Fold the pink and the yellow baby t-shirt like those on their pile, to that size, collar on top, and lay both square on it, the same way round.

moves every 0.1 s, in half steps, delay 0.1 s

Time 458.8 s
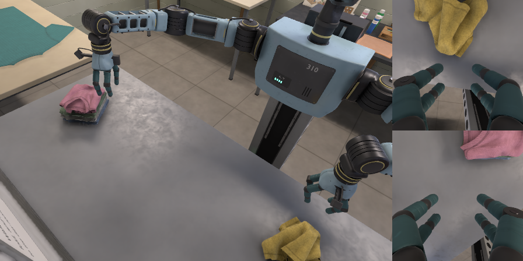C548 R436640427499599489504511599060t519462631i519538631m481538631r481462631e491602484 L607654334500600500413500549044t518530631i519470631m481470631r481531631e683605336

B500513500
hold
hold
hold
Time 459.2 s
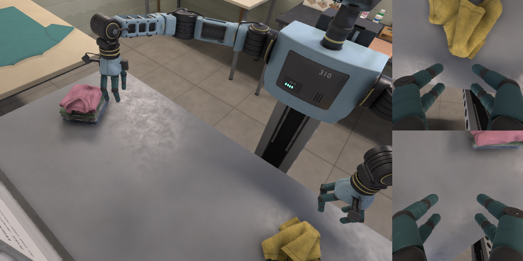C548 R442640422499599489504511599060t519462631i519538631m481538631r481462631e497602479 L613654330500600500413500549044t518530631i519470631m481470631r481531631e689605332

hold
hold
L502500501
hold
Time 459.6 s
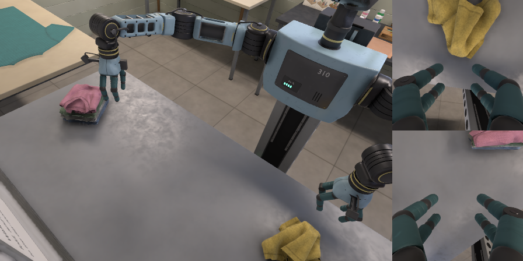C548 R441640423500599489504511599060t519462631i519538631m481538631r481462631e497602479 L613654330500600500413500549044t518530631i519470631m481470631r481531631e689605332

hold
hold
R507500498t500503500i500496500m500496500r500504500 Lt500504500i500496500m500496500r500503500
R513500497500502500500t500510500i500495500m500495500r500505500 L498500499t500513500i500487500m500487500r500512500
